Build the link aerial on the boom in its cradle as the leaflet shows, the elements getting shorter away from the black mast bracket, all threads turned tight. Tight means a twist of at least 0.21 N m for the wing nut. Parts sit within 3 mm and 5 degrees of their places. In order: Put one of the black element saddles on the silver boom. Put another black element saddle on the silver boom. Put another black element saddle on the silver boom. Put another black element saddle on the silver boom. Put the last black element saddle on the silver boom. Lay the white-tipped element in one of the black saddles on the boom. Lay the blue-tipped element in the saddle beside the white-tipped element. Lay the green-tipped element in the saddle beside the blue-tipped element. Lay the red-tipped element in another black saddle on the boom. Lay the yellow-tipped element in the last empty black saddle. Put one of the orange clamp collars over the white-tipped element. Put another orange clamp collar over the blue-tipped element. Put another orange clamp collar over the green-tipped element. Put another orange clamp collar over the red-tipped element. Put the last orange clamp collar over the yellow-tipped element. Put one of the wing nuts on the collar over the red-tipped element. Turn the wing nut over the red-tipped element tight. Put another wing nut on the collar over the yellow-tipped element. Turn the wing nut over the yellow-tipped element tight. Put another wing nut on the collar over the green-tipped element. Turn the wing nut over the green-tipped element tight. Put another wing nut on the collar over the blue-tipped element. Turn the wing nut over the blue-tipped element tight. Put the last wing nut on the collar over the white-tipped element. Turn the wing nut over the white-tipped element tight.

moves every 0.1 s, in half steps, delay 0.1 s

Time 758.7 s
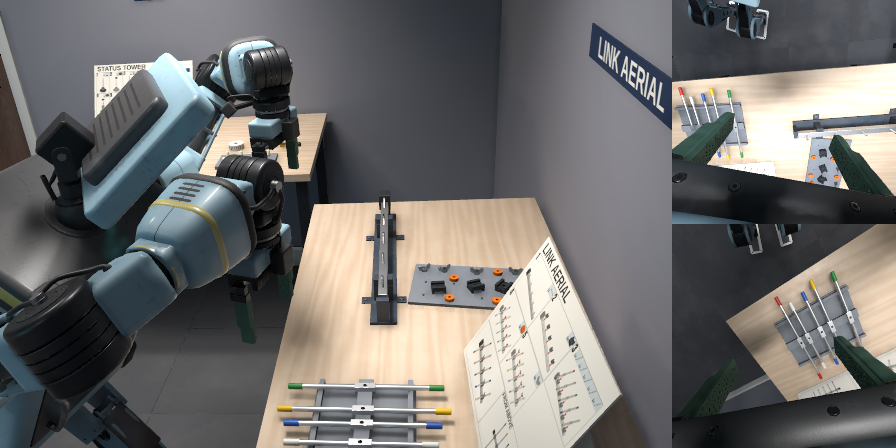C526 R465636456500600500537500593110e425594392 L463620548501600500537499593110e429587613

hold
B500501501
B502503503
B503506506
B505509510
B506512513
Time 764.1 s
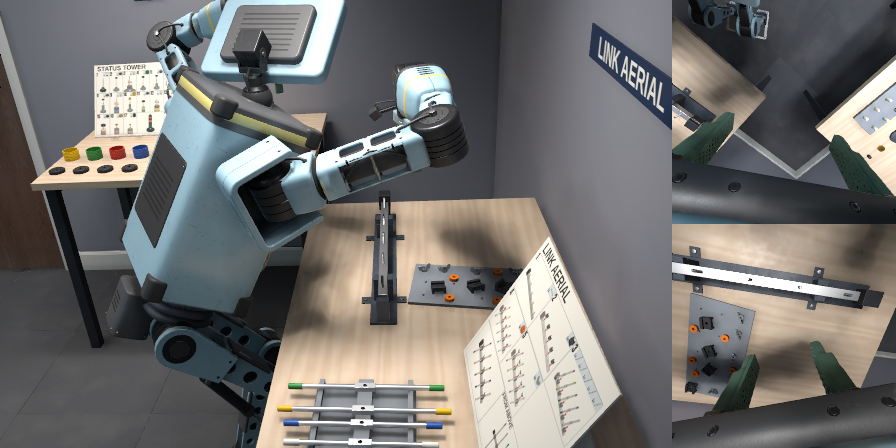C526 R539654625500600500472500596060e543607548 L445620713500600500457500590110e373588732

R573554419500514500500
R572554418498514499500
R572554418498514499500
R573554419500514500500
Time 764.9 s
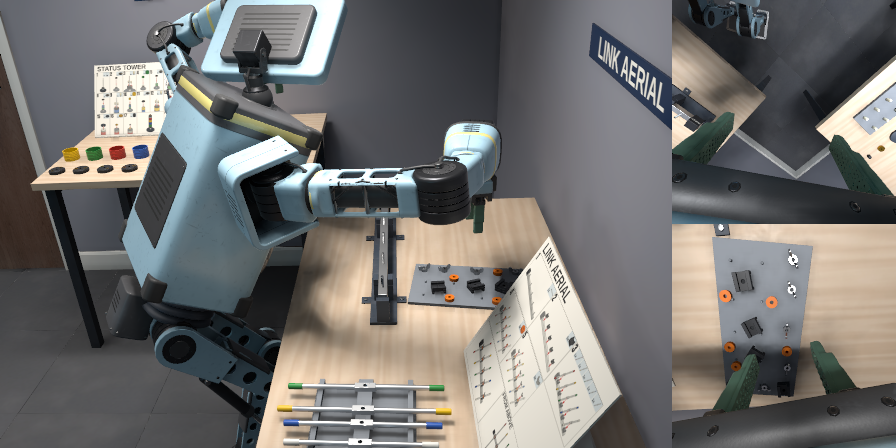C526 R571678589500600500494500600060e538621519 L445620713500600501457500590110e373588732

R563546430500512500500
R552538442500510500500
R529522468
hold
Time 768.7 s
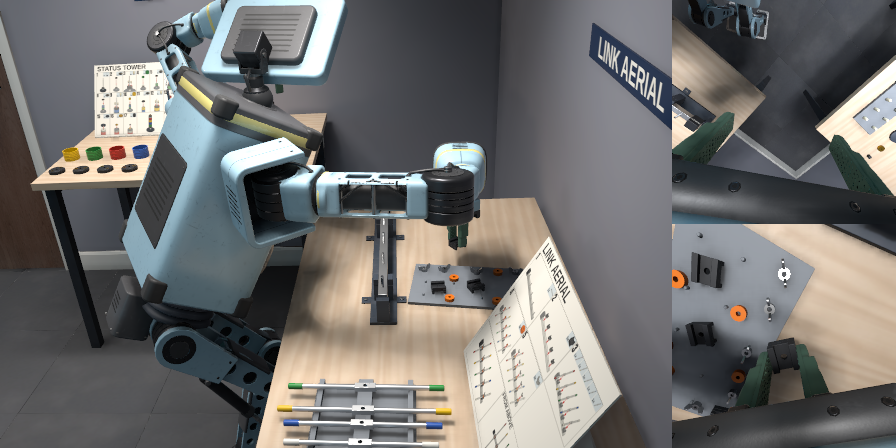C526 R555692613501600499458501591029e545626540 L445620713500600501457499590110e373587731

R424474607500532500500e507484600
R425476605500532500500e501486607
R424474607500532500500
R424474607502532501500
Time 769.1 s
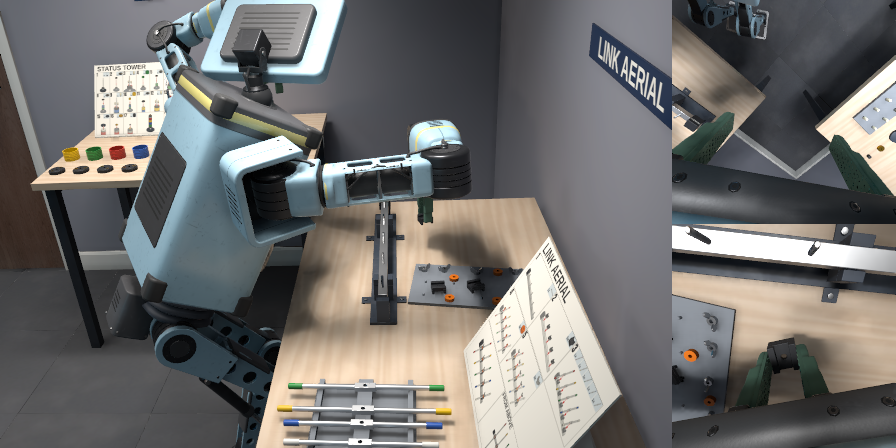C526 R539687636500600499481501598029e545623564 L445620713500600501457499590110e373587732

R425474605503530499500
R433478594500526500500e471486600
R445482577500522500500e471482580
R469490545503514499500e481494547
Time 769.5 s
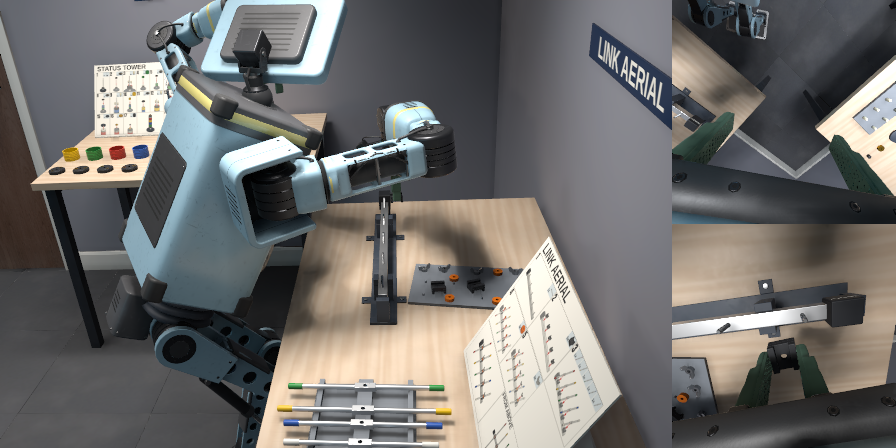C526 R523681658500600499502501600029e539620585 L445620713500600501457499590110e373587732

R490496515e494500515
hold
hold
hold
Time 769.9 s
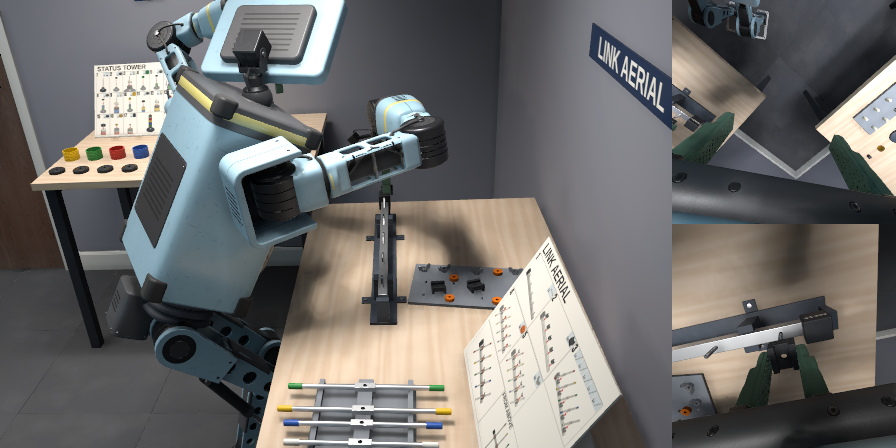C526 R521681661500600500506500600029e538620587 L445620713500600501457499590110e373587732

hold
R492510498
R484520496
R488522496
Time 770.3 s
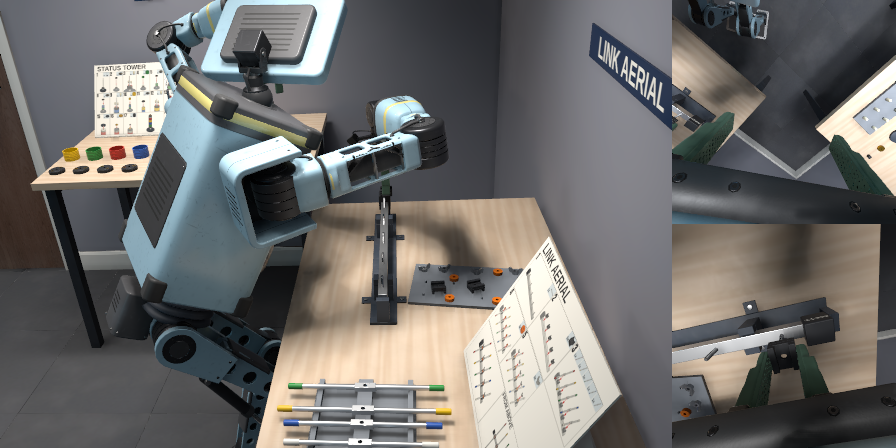C526 R519683661501600500506500600029e539621587 L445620713500600501457499590110e373587732

R496518498
R500514500
R500510500
R500508500
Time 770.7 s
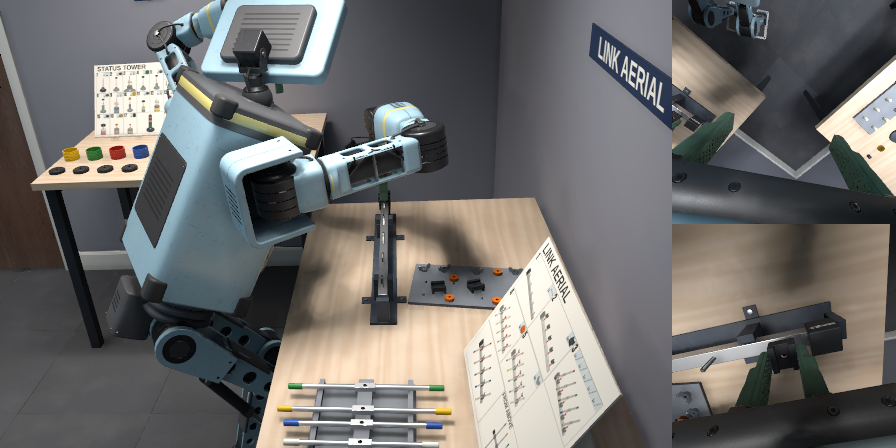C526 R519686661500600500506500600029e539623587 L445620713500600501457499590110e373587732

R500510500
hold
hold
R500500500
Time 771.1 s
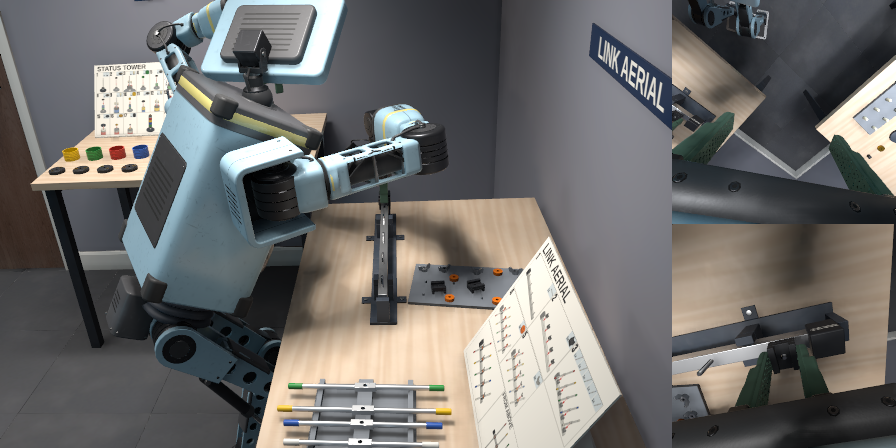C526 R519687661500600500506500600029e539624587 L445620713500600501457499590110e373587732

hold
R500502500
R500514500
R501526498
R501524498
R501516498
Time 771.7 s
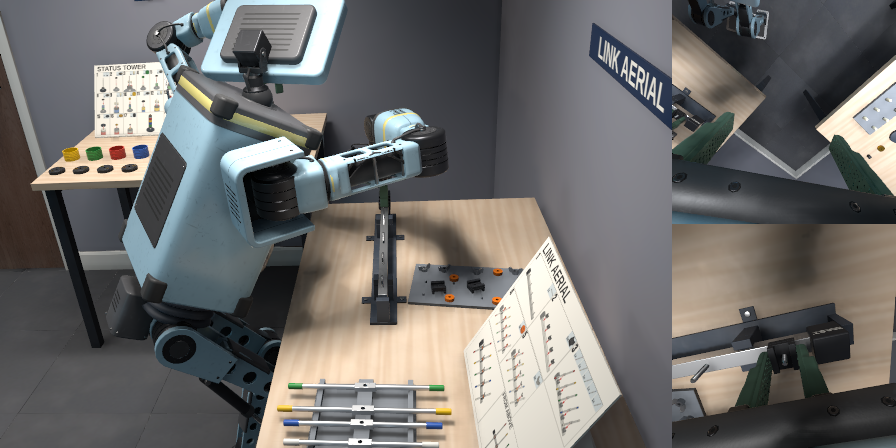C526 R519691661500600500506500600029e539626587 L445620713500600501457499590110e373587732

R499512497
R498510499
R500506500
hold
hold
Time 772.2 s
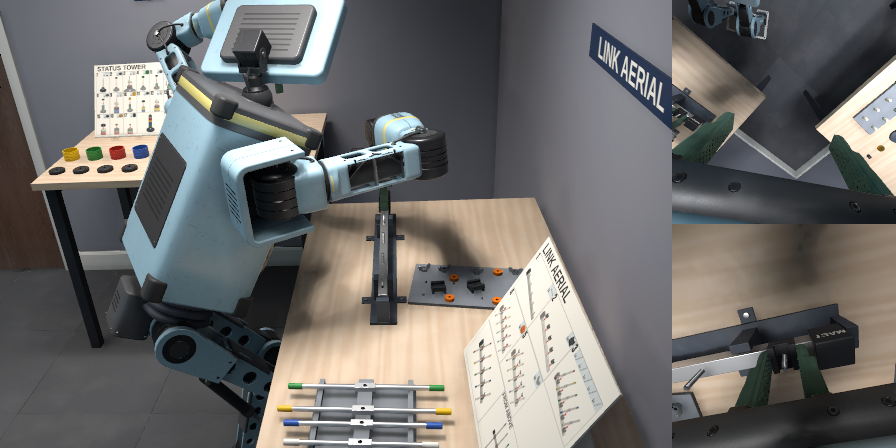C526 R519693660500600500506500600029e539627587 L445620713500600501457499590110e373587732

R500506500500500500510
R500506500500500500509
hold
hold
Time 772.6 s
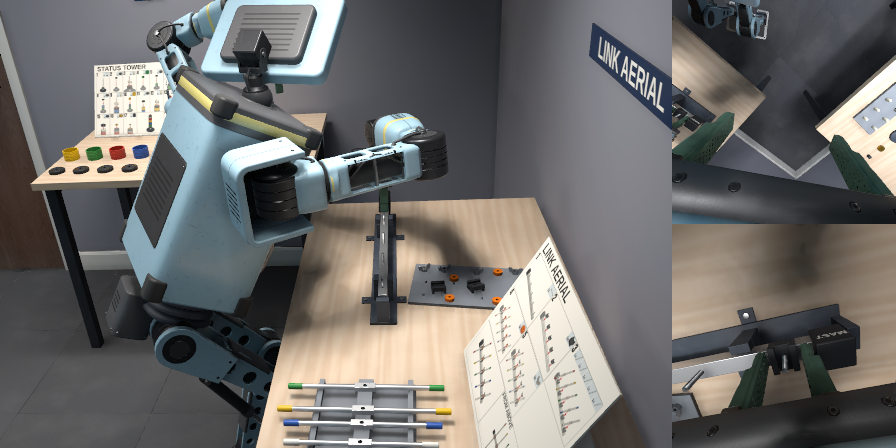C526 R519693660500600500506500600038e539628587 L445620713500600501457499590110e373587732

R500478500
R503436499500502500500e500460496
R518418480e508450473
R543438446500504500500e520462438
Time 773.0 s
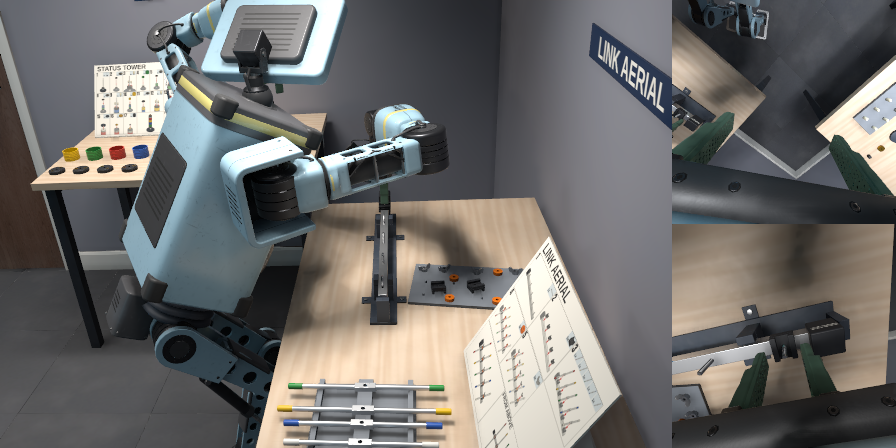C526 R520682659501600500507500600038e540621585 L445620713500600501457500590110e373587732

R566474420499506502500
R577504408
R579522404497504501500
R577526403498506499500e512510402
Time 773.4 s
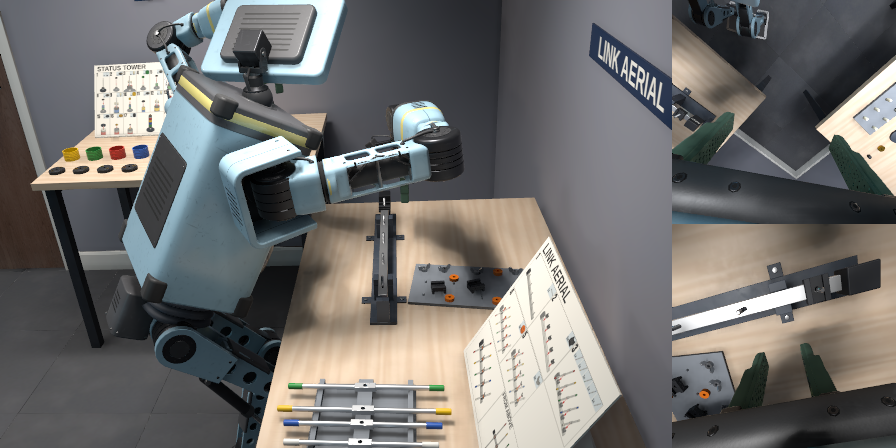C526 R536681640500600500511500599038e545621564 L445620713500600501457500590110e373587732

R577526403500506500500e506512401
R579524404500504500500e500512404
R578526401500504500500e494516410
R579522404500506500500e489512419
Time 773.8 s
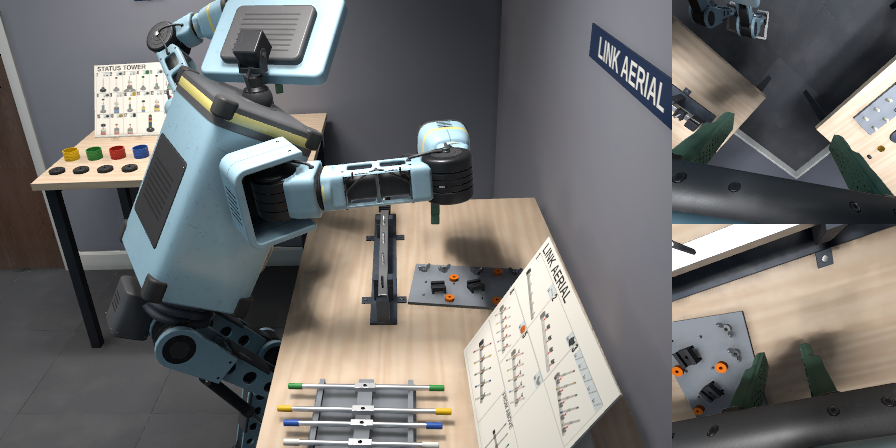C526 R553687618500600500514500599038e545624542 L445620713500600501457500590110e373588732

R579526404e486514424
R579524404498504499500e484512432
R577526403498506499500e481512435
R579522404501506498500e480508444
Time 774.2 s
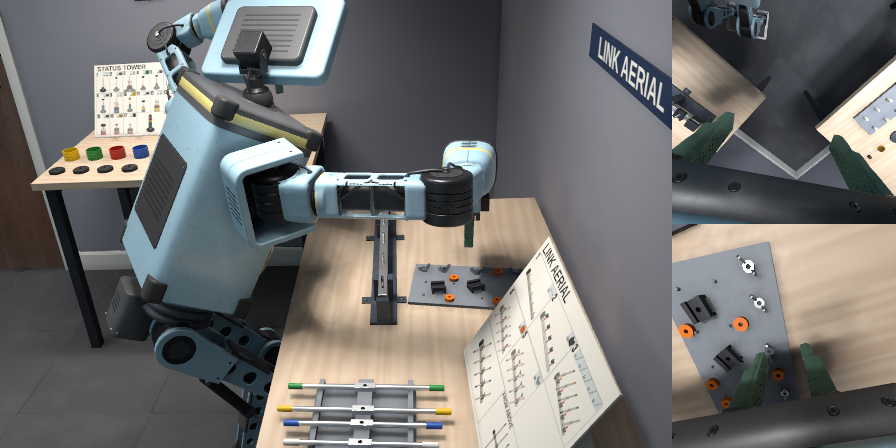C526 R570692597500600500518500598038e541627527 L445620713500600501457500590110e373588731

R580526402500506500500e484512457
R580526402e485510465
R579524404499504497500
R579524404499506497500
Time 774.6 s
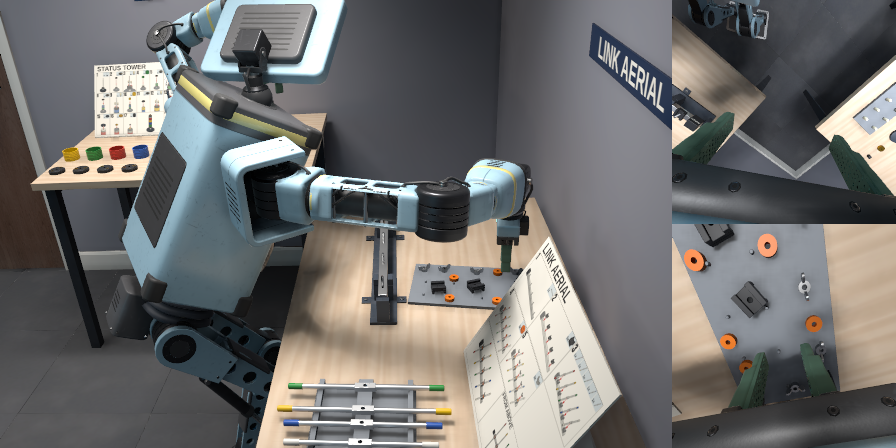C526 R587698576500600500522500598038e538629519 L445620713500600501457499590110e373587732

R574524410
R564518423500504500500
R545512447
R520504476499502497500
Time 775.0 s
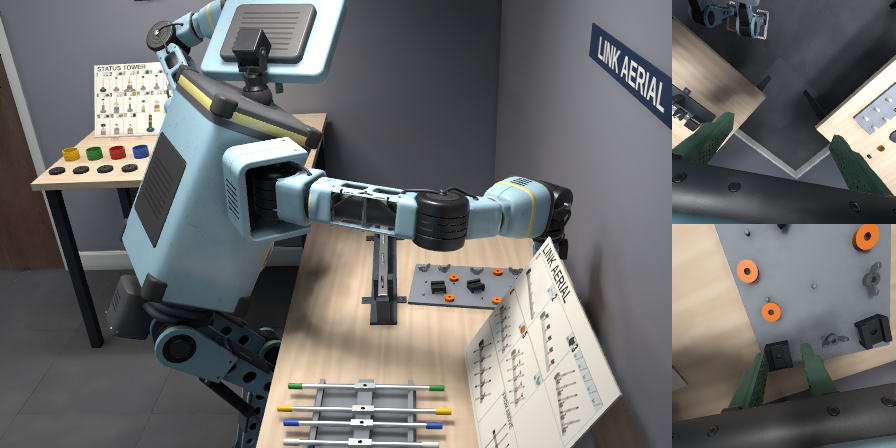C526 R601702559499600500525500597038e538632518 L445620713500600501457499590110e373587732

hold
hold
hold
R496512503
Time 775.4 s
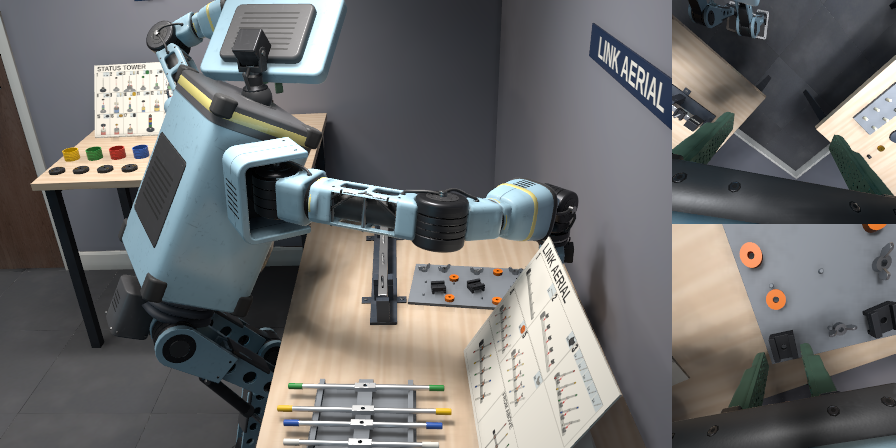C526 R601702559500600500525500597038e537632518 L445620713500600501457499590110e373587732

R496524503500502500500
R496524503
R499516502
hold
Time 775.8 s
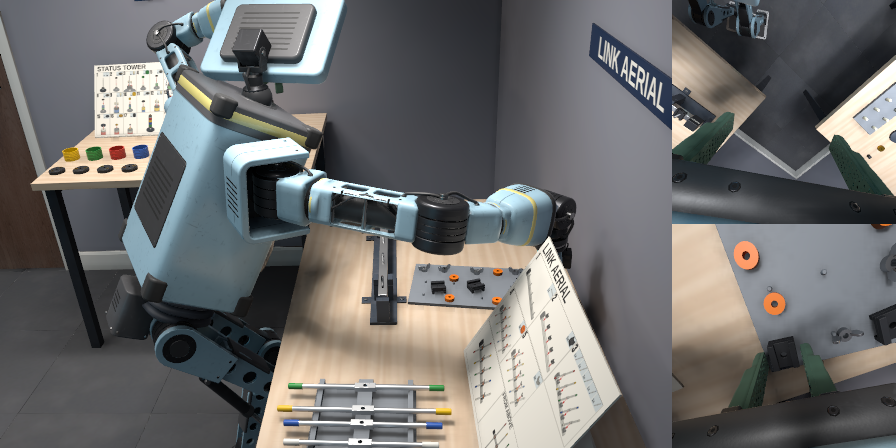C526 R601706559500600500526500597038e537634518 L445620713500600501457499590110e373587732

hold
R500500500500500500462
hold
hold
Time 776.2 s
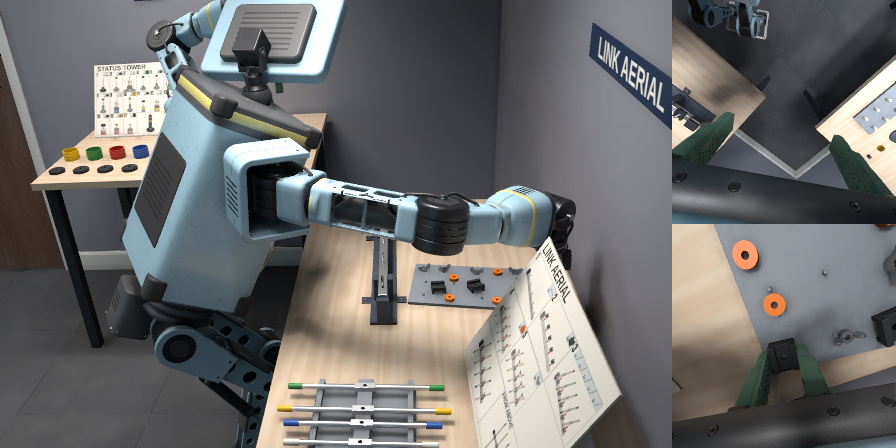C526 R601707559500600500526500597029e537634519 L445620713500600501457499590110e373587732

hold
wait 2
R491460509e499476493
R476424523500498500500e495462484
R448432549500496500500e492470482
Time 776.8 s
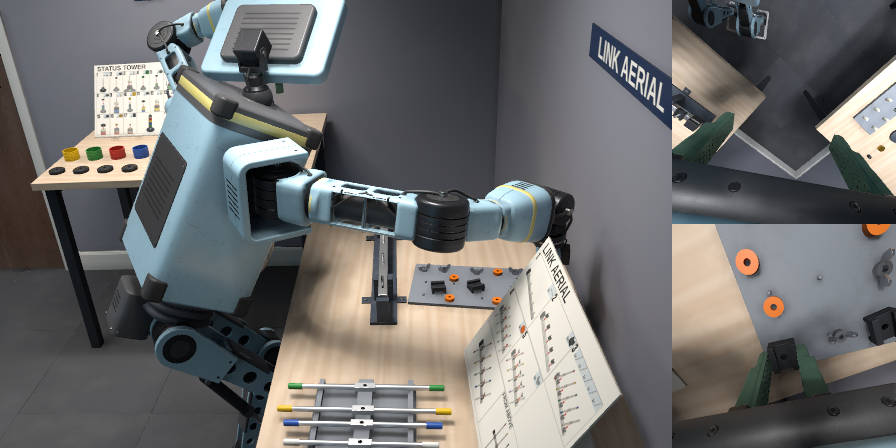C526 R598698561501600500525500597029e537630517 L445620713500600501457499590110e373588732

R422462573499494502500e494480490
R409480587501494503500
R404486589501494503500
R404486589501494503500
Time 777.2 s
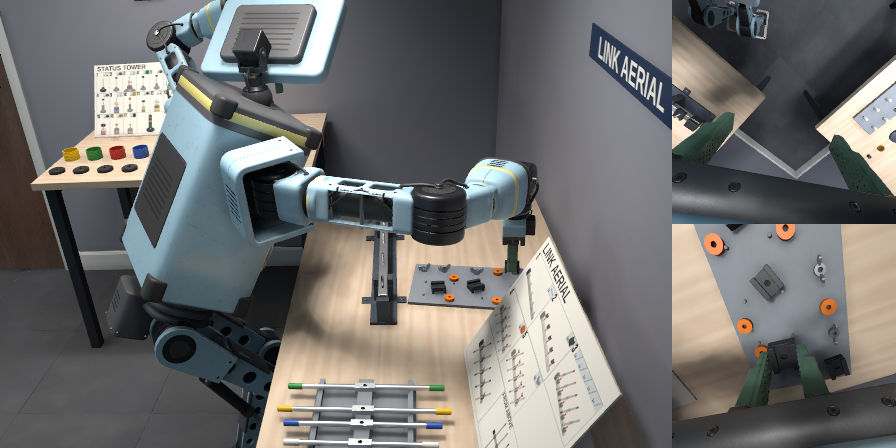C526 R580692579501600500521500598029e537627516 L445620713500600501457499590110e373587732

R404486589499494502500e516490534
R406488590499494502500e518488542
R406486590502494501500e520490552
R406486590502494501500e520490559
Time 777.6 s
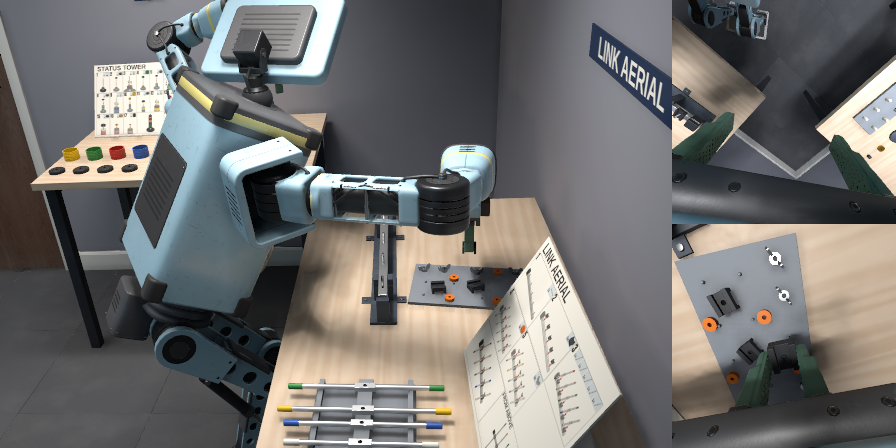C526 R559689598501600499517500599029e540625525 L445620713500600501457499590110e373587732

R404486589501494503500e521490570
R407486588499494502500
R407486588500494500500
R405486587500492500500
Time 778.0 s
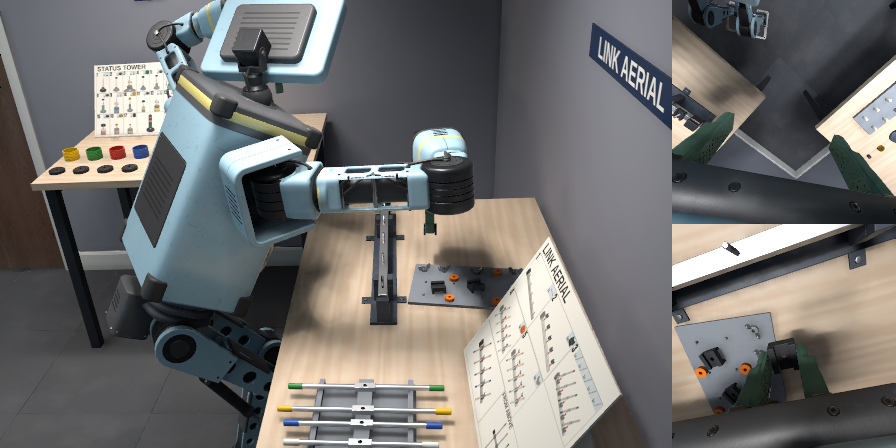C526 R539686618501600499512501599029e545623542 L445620713500600501457499590110e373587732

R408486586e506488603
R417488578502494501500e500486593
R432490563e495490577
R460494535
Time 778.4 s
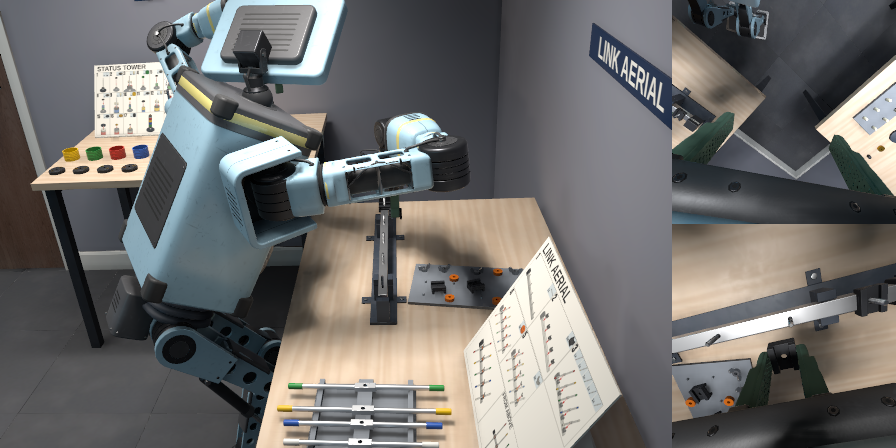C526 R521683635501600500508500600029e545621562 L445620713500600501457499590110e373587732

hold
hold
hold
R491500500500498500500
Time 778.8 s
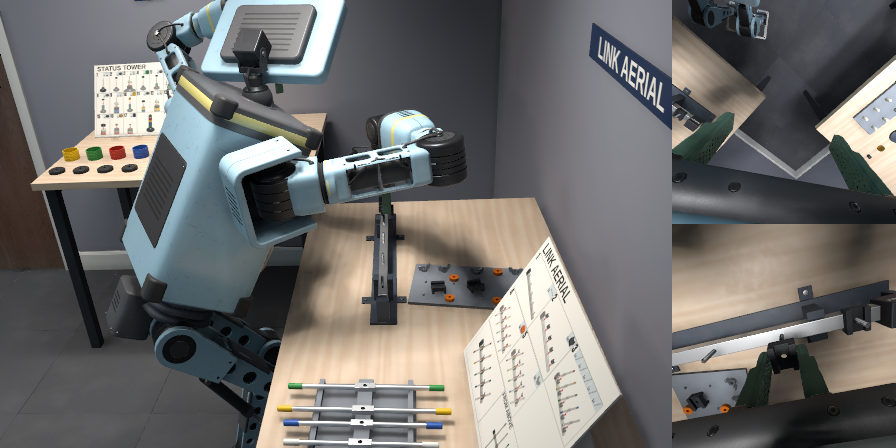C526 R519683636500600500508500600029e545621564 L445620713500600501457499590110e373587732

R485500499
R489506499
R496514500
R500514500
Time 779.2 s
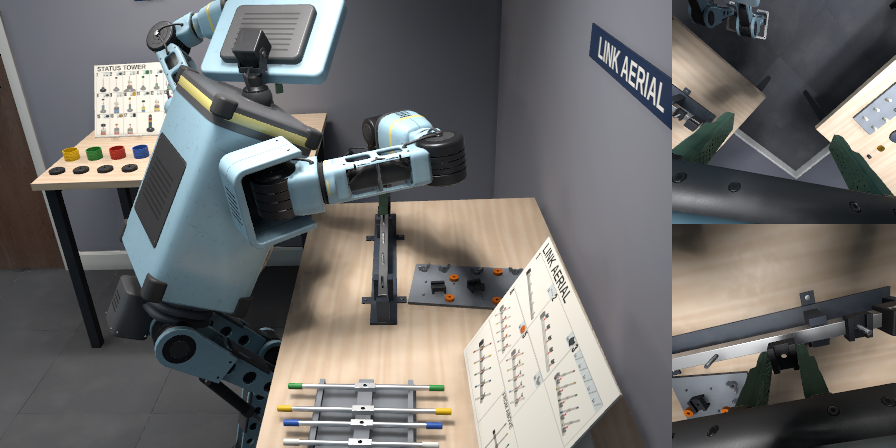C526 R517684636500600500507500600029e545622565 L445620713500600501457499590110e373587732

R500510500
R500510500
R500512500
hold
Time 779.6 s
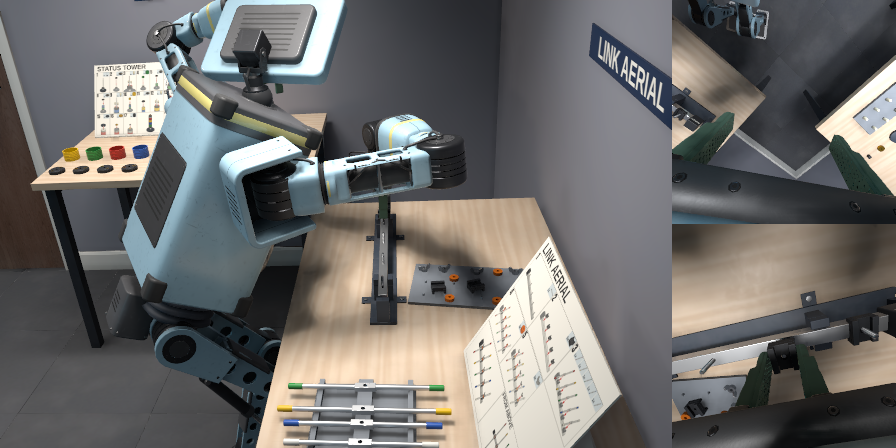C526 R517687636500600500507500600029e545623565 L445620713500600501457499590110e373587732

hold
R500500500
hold
R500502500
R501514498
R501524498
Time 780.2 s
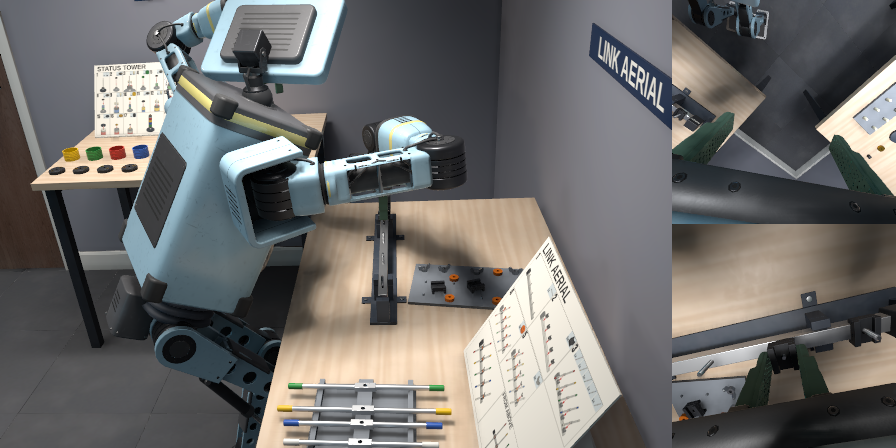C526 R517688636500600500507500600029e545624565 L445620713500600501457499590110e373587732

R501524498
R501516498
R499512497
R499512497
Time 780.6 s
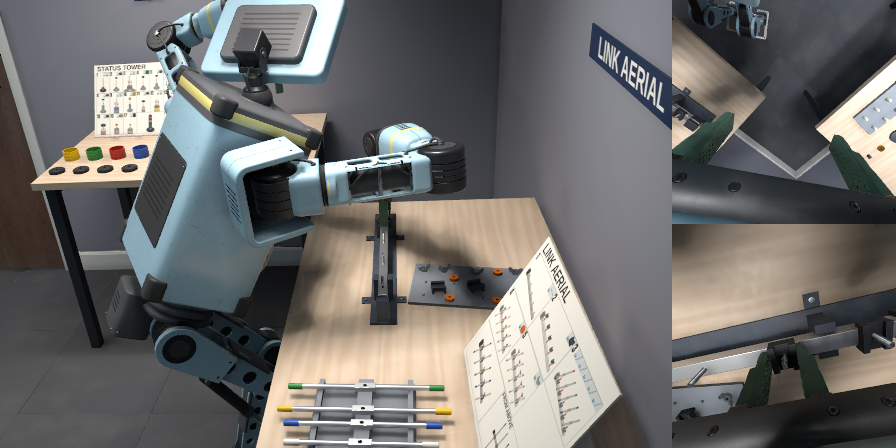C526 R517692636500600501507499600029e545626565 L445620713500600501457499590110e373587732

hold
R501504498497500501500
hold
hold
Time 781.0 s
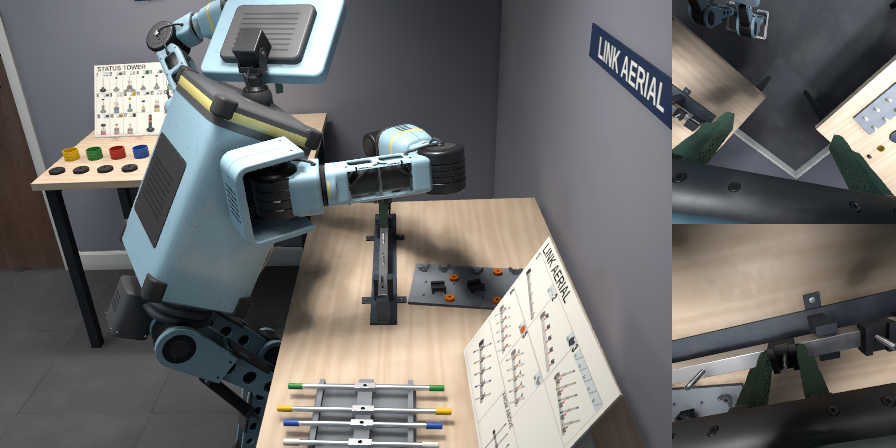C526 R517693636500600500507500600029e545626565 L445620713500600501457499590110e373587732

R501506498500500500510
R501506498500500500509
hold
hold
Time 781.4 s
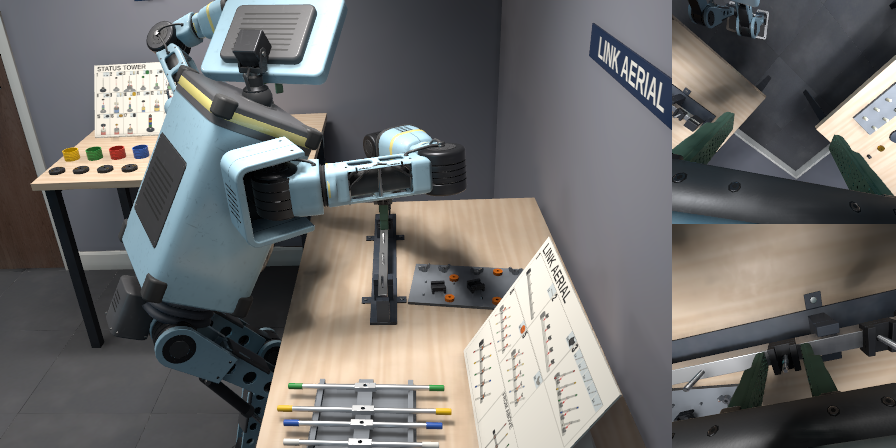C526 R517693635500600500507500600038e545627565 L445620713500600501457499590110e373587732

R498492499
R500456500
R508422498500500500497e499454490
R541430479e500456462
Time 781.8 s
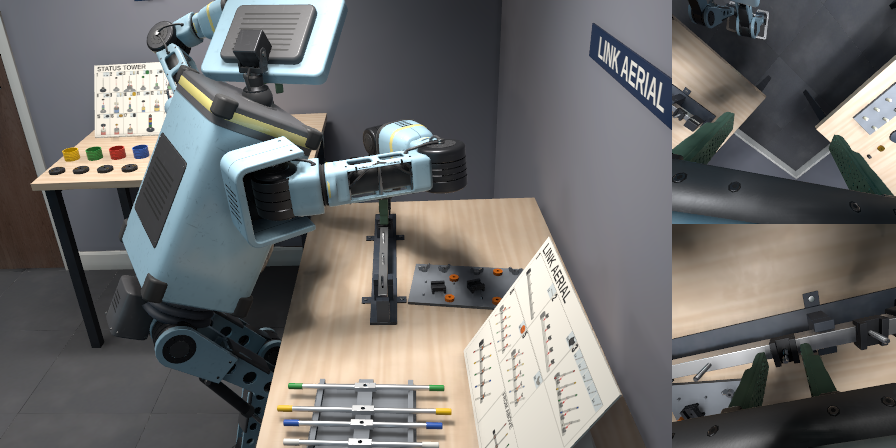C526 R518684635500600500507500600035e545622564 L445620713500600501457499590110e373587732

R576460460
R601494448
R607520444
R608530443500498500500
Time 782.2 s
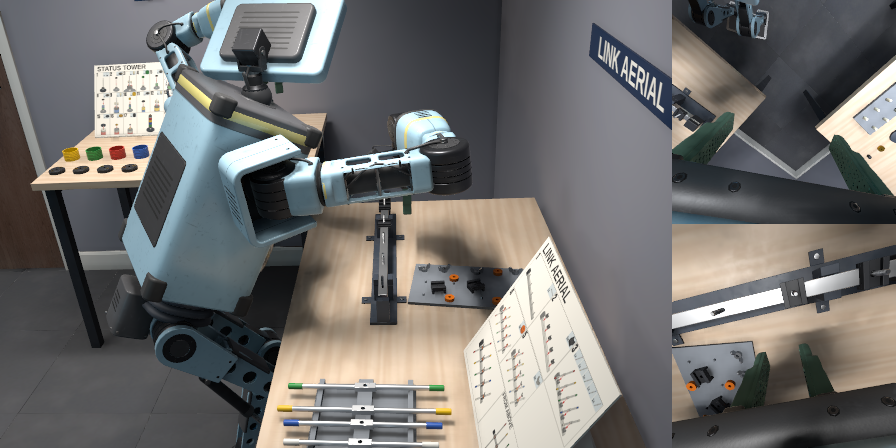C526 R538681625500600500507500600035e545621549 L445620713500600501457499590110e373587732

R607532444
R607530444e494514451
R608532443e495510463
R608530443499498497500
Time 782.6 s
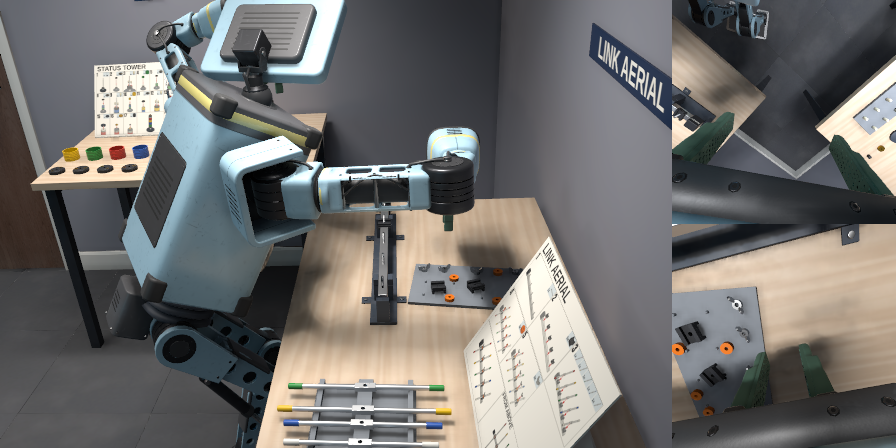C526 R561688612499600500506500600035e544625538 L445620713500600501457500590110e373588732

R607530444
R607530444
R607530444
R607530444e503514515
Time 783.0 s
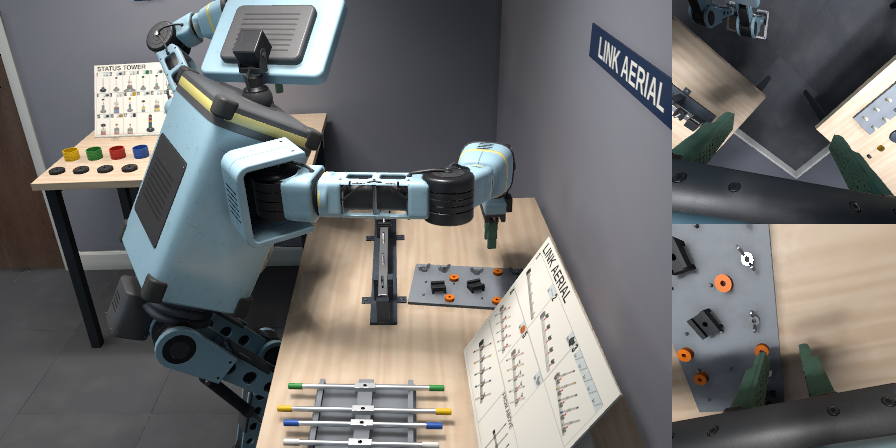C526 R585695600500600500505500600035e544630536 L445620713500600501457499590110e373588732

R606530446499498497500e505514528
R595524454e504516534
R576522461e506516540
R543512480e504510527
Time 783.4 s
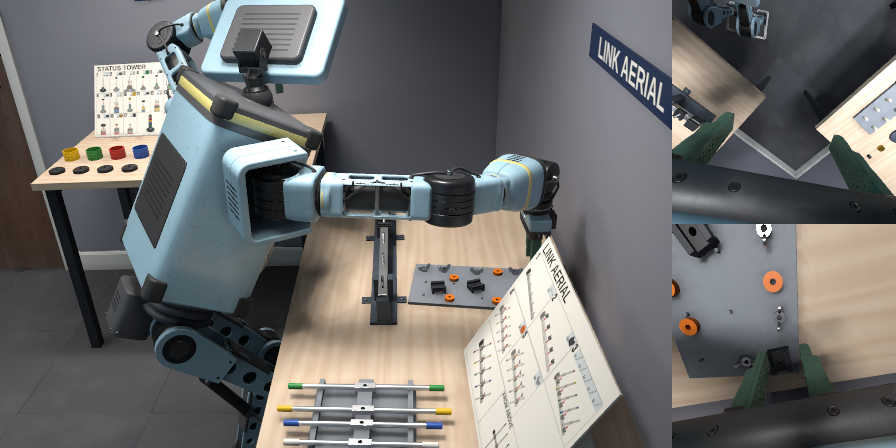C526 R605701589500600500505500600035e545633543 L445620713500600501457499590110e373587732

R514504496
hold
hold
hold
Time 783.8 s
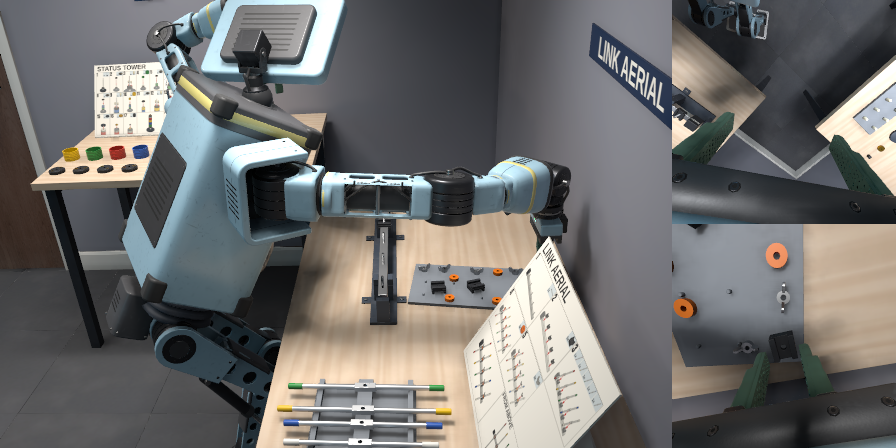C526 R606701588500600499504501600035e545633544 L445620713500600501457499590110e373587732

hold
R499512502
R497522501
R497522501
R500514500
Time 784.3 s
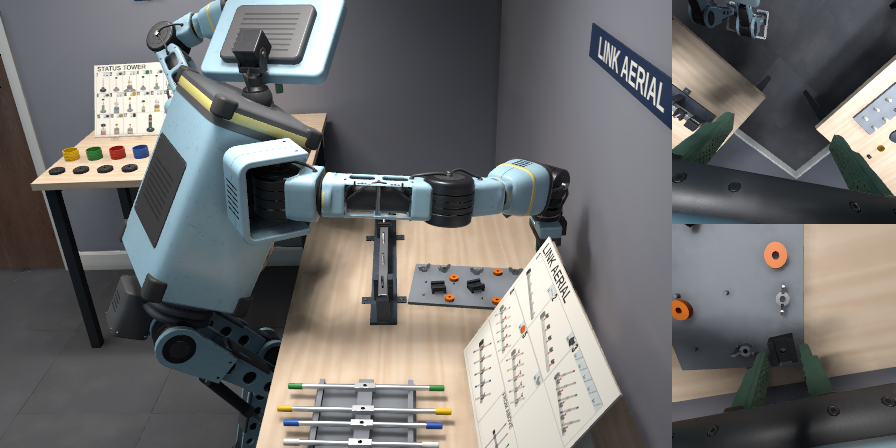C526 R606705588500600499505501600035e545635544 L445620713500600501457499590110e373587732

R500508500
hold
hold
R500500500500500500465
hold
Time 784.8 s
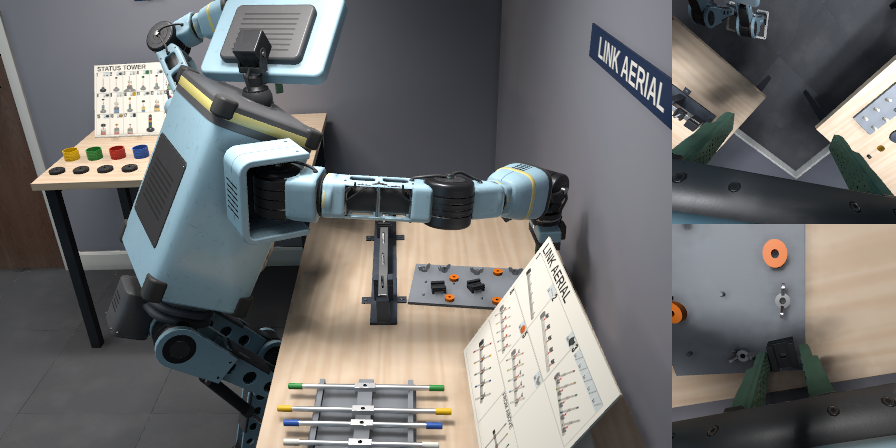C526 R606706588500600499505501600035e545636544 L445620713500600501457499590110e373587732

hold
hold
hold
hold
R497456501
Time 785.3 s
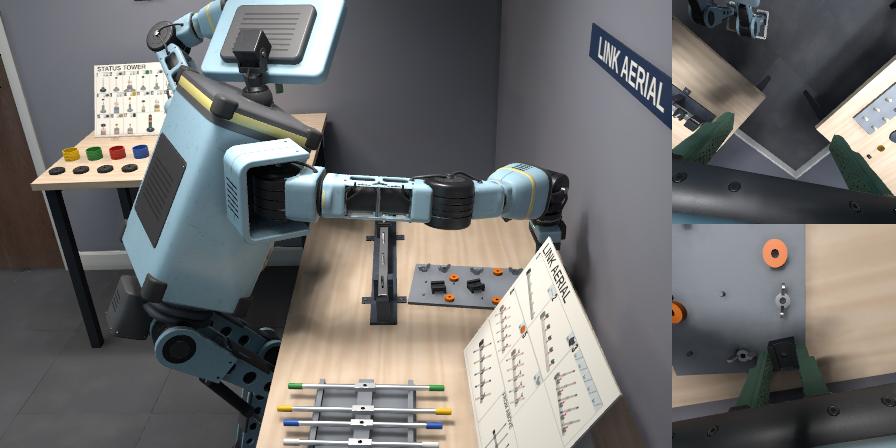C526 R606706588500600499505501600029e545636544 L445620713500600501457499590110e373587732

R491416504
R460412510
R427436517501500503500e490460447
R401460524
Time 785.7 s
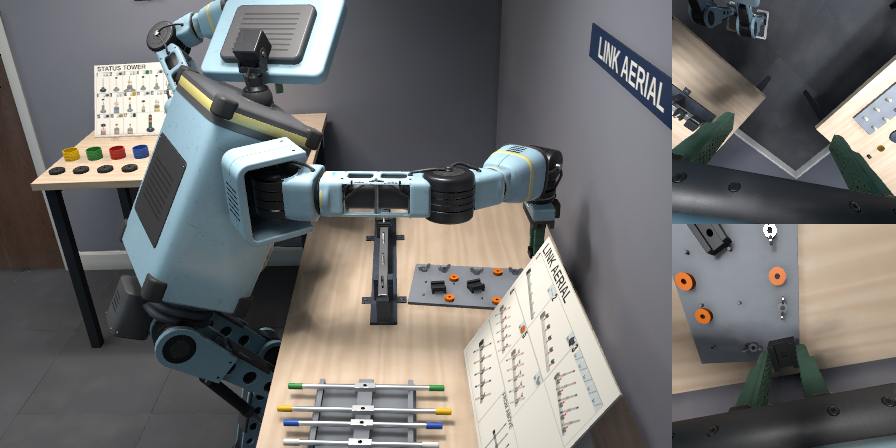C526 R598689591501600500504500600029e544627536 L445620713500600501457499590110e373587732

R385480528
R376490531499502502500
R374492532e489490469
R371492532e493486483
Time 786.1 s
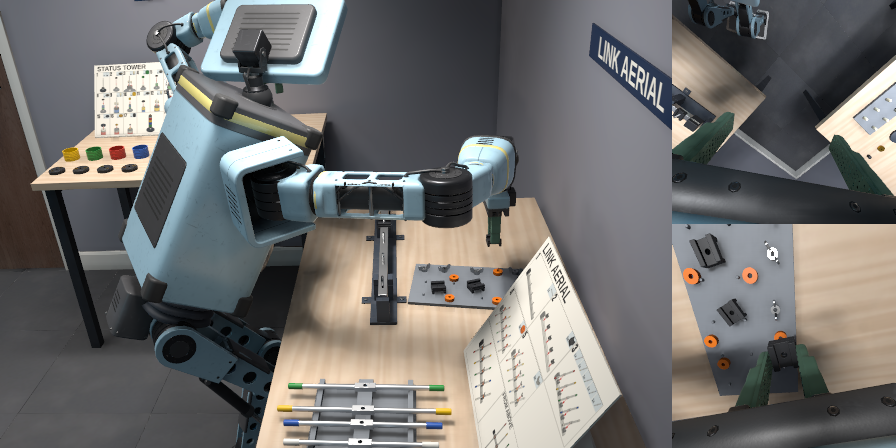C526 R572686597501600499505501600029e541625527 L445620713500600501457499590110e373587732

R374492532
R374494532500502504500
R373492533
R373492533e509490525
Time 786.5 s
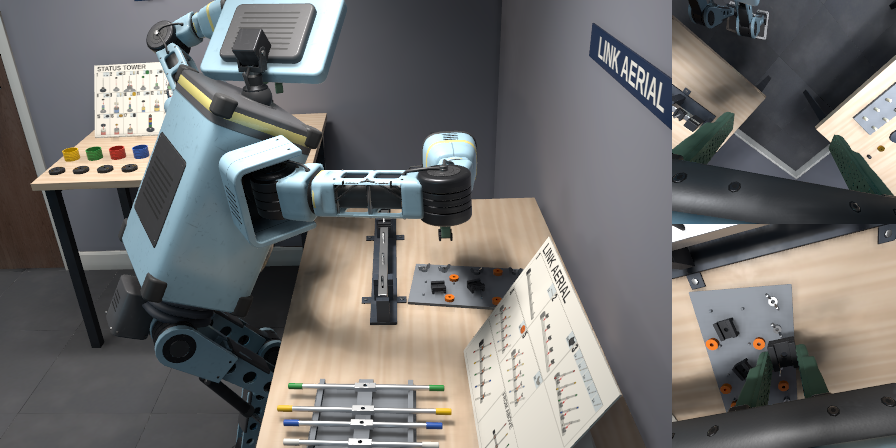C526 R545684604501600500506500600029e541623527 L445620713500600501457499590110e373587732

R375492533e511486542
R386492529
R403492525
R438498514
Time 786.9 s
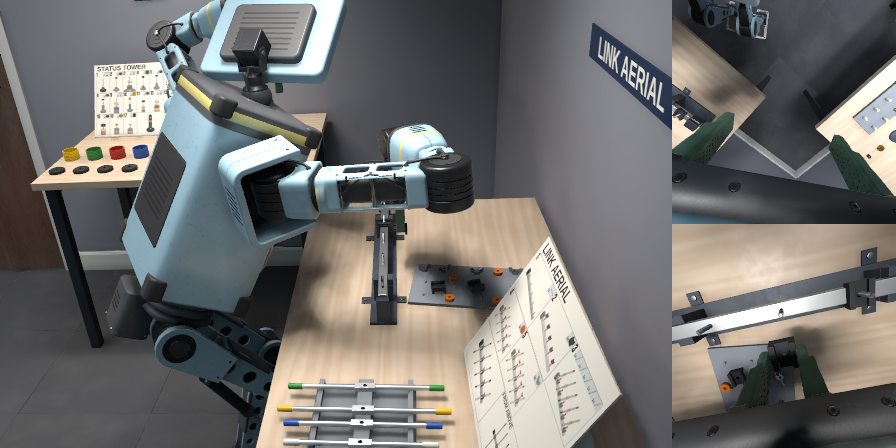C526 R521682610501600500506500600029e544621537 L445620713500600501457499590110e373587732

hold
R497500501
hold
R499500502
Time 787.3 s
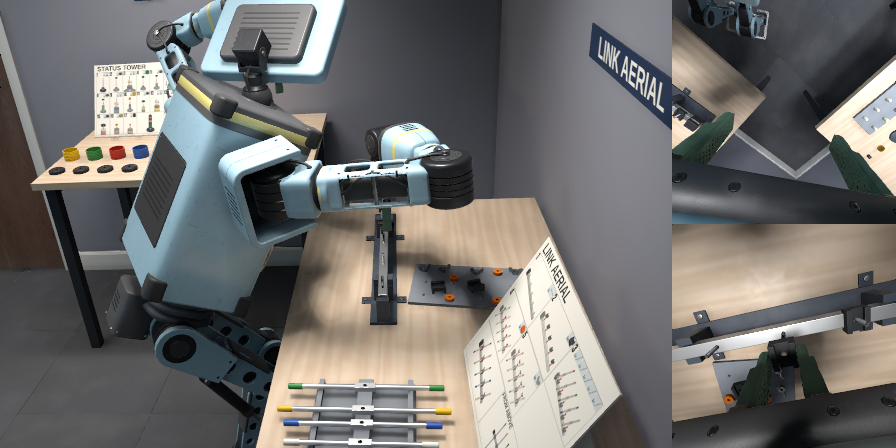C526 R518682610500600500506500600029e544621538 L445620713500600501457499590110e373587732

R492502502500502500500
R485504503
R487508502
R495514502
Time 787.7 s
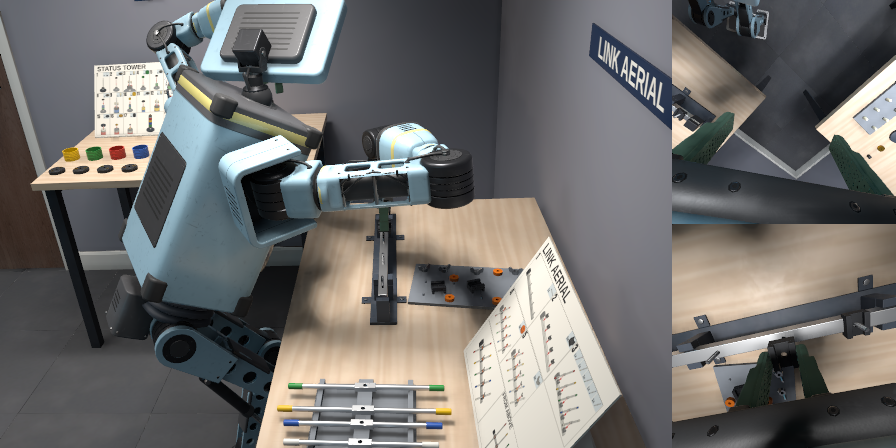C526 R516683611500600500507500600029e544621540 L445620713500600501457499590110e373587732

R498514499
R500510500
R500510500
R500512500
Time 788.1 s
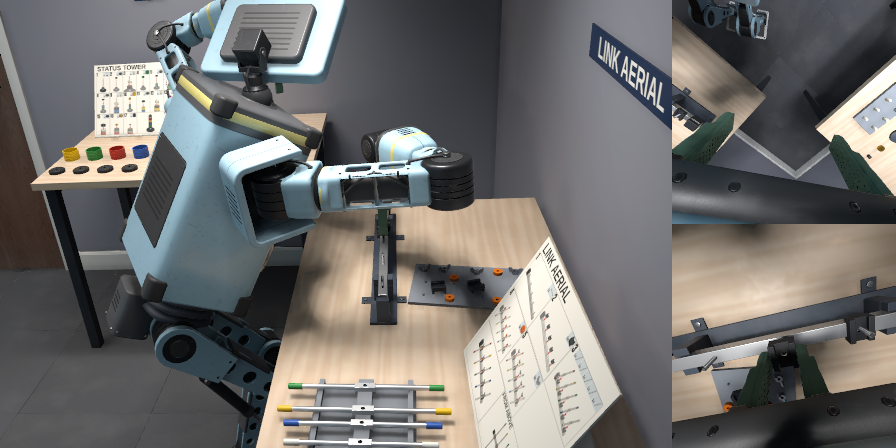C526 R515685611500600500507500600029e544623540 L445620713500600501457499590110e373587732

hold
hold
R500500500
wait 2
R501512498
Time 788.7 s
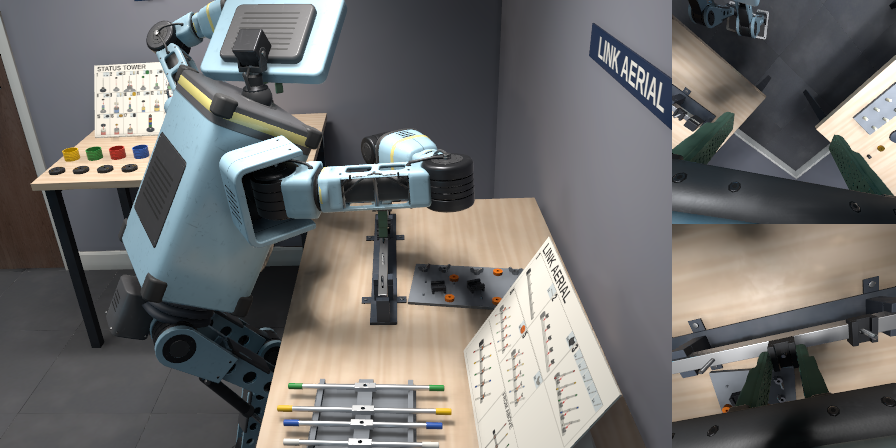C526 R515686611500600500507500600029e544623540 L445620713500600501457499590110e373587732

R501524498
R501524498
R499518497
R498514499e501500498
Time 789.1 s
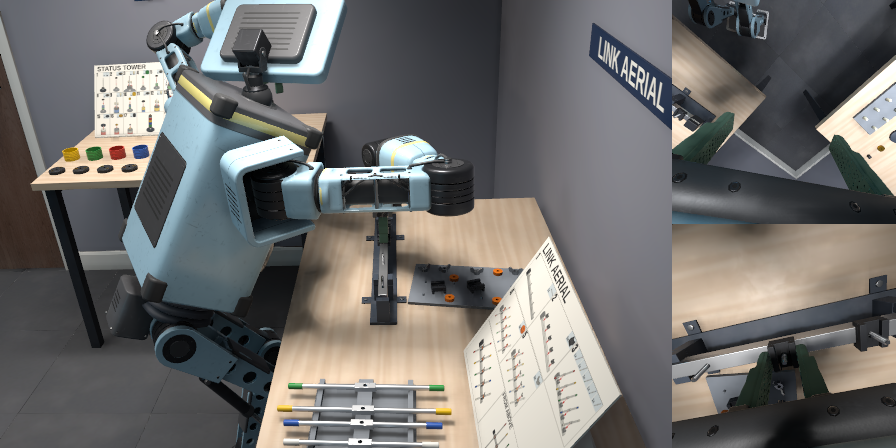C526 R515691611500600500507500600029e544626540 L445620713500600501457499590110e373587732

R500512500
R501506498
R501506498
hold
hold
